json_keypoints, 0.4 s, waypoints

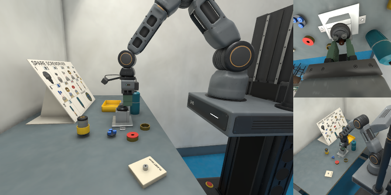R 480 -65 96, -1 0 -100, 5 -100 0, 24. Base. Camera 469 522 259, -12 -97 -23, -99 12 4
{"arm": {"points": [481.4, -65.3, 216.3, 479.1, -43.4, 96.4, 481.1, -87.1, 96.3]}, "base": [0.0, 0.0, 0.000]}

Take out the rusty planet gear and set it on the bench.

{"arm": {"points": [481.8, -64.5, 216.6, 479.5, -46.2, 96.6, 481.0, -83.9, 96.7]}, "base": [0.4, 0.0, -0.001]}
